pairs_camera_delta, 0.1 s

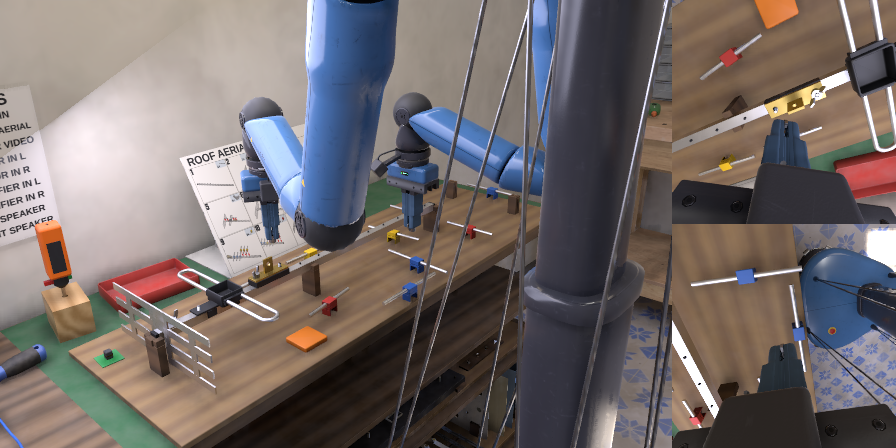R 156 -7 1294, 4 92 38, 72 24 -65, 2. L -125 14 1229, 4 92 39, -98 11 -16, 2. Base. Camera 666, -4 -92 -38

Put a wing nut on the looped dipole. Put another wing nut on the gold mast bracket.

R: position x=+1 y=+0 z=+0 rotation rx=+0.0 ry=+0.0 rz=+0.0 grip=-2 | L: position x=+1 y=+0 z=+0 rotation rx=+0.0 ry=+0.0 rz=+0.1 grip=-2 | base forward=+0 left=+46 turn_left=+0.0
